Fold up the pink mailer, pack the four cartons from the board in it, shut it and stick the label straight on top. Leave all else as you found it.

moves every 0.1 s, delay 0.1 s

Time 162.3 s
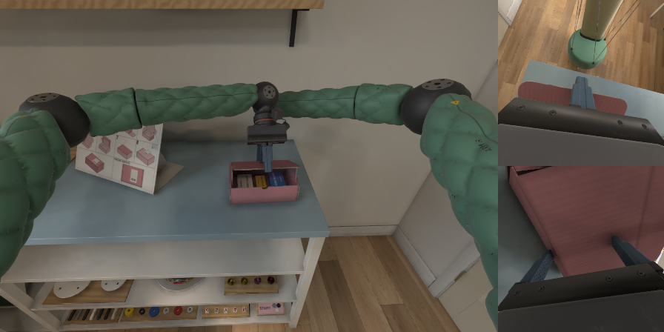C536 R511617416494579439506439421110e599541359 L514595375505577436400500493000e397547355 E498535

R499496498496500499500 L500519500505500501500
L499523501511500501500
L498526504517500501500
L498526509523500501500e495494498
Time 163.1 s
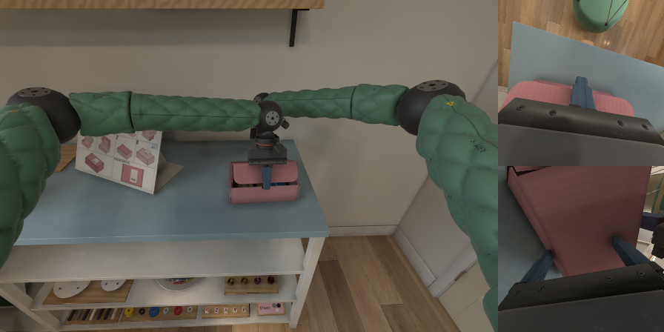C536 R511616417494576436506436423110e597542360 L514615380501597476400500493000e395544354 E498535

L497508523515500501500
L498503521510500501500
L498501518508500500500
R499502496503500501500 L499499511510500500500
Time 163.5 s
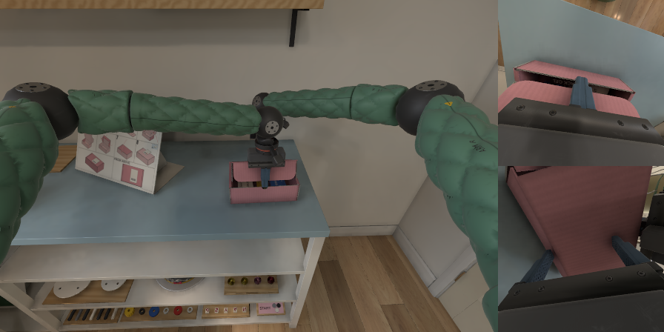C536 R511615417494576435506435424110e597542360 L513619389500600494400500493000e395541354 E498535

R499504496506500501500e499501500 L499498504513499501500
R500505495508500500500 L500497500513499501500
R500506495509500500500 L500498497511500501500e502494500
R500507496508500501500 L499498495508500500500
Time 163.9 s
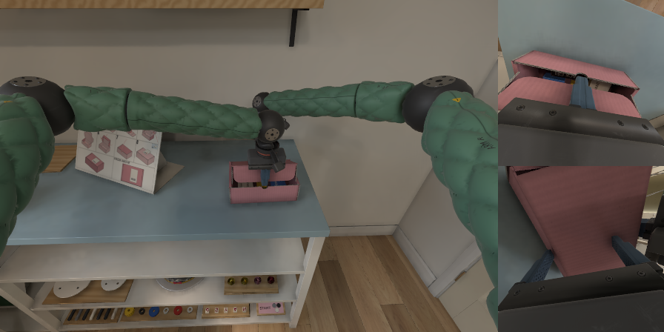C536 R511616416494581441506441419110e599540359 L513619391499599511400500493000e394538353 E498535

R500507496507500501500 L500497490506500500500
R499505497 L501490479
R499503498502500500500 L502481471
R499501498 L501485478e500494499
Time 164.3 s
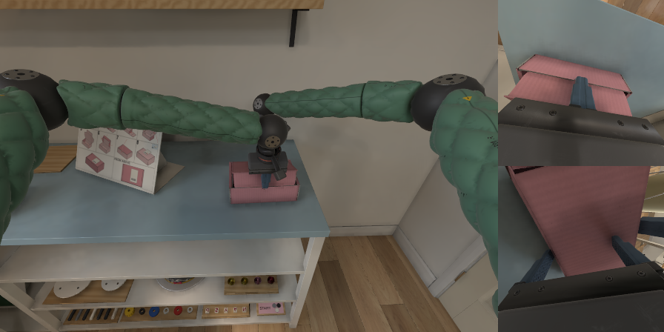C536 R511619416493585447506448415110e603538358 L513617385499598518400500493000e393535352 E498535

hold
L500499498
hold
hold
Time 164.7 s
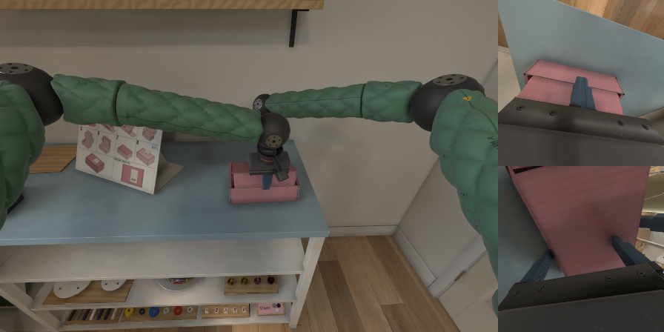C536 R511619416493585447506448415110e603539358 L514614381499598517400500493000e393532352 E498535

hold
L499498498
L499497498
L500497498
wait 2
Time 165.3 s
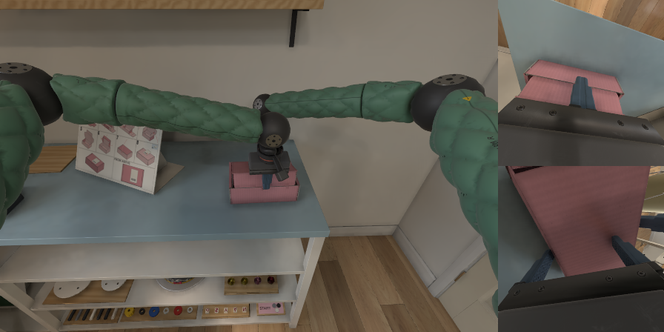C536 R511619416493585447506448415110e603539358 L514614381499598517400500493000e393532352 E498535

hold
R500504498504500500500 L475490490505512504500
R500507498506500501500 L451481482510524507540e457483478
R499508497506500501500 L439478480512527508540e446480470
R499508497506500500500 L438482481511524508540e446487467
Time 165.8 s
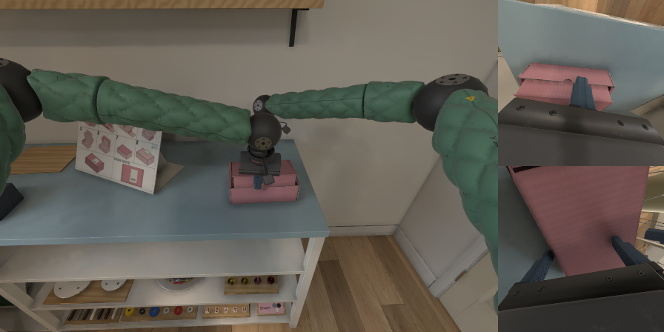C536 R511621415493587451507451413110e604538357 L504610377497597525401495510000e383527346 E498535

R499510498505500500500 L436489485508519509540e443492464
R499509499 L434496489505513509521e447499463
R500508499 L434498492505509508500e448502460
R500507499501501500500 L433499492505508508500e448505456
